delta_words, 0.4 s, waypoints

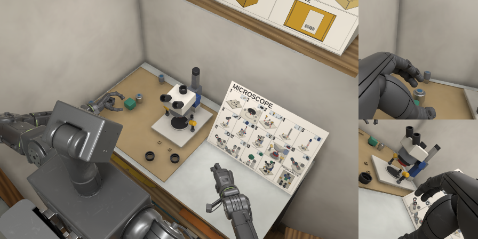R 129 1123 615, -7 91 42, -16 -42 89, 64, tips 12 1 105, 20 77 105, 6 78 106, -8 34 56, -18 33 50. L -261 1155 1013, 83 53 17, -4 35 -93, 40, tips 12 -13 105, 20 -66 105, 5 -66 105, -8 -33 55, -18 -33 50. Base. Camera 1278, 0 78 62, 100 0 0

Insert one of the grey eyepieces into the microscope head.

R right 0 tipaway 0 close 1t500501500i500500500m500500500r500500500l500500499 L left 44 down 42 away 37 tipaway 8 cw 6 tipleft 31 open 1t500501500i500500500m500500500r499500500l500500500 B500500500
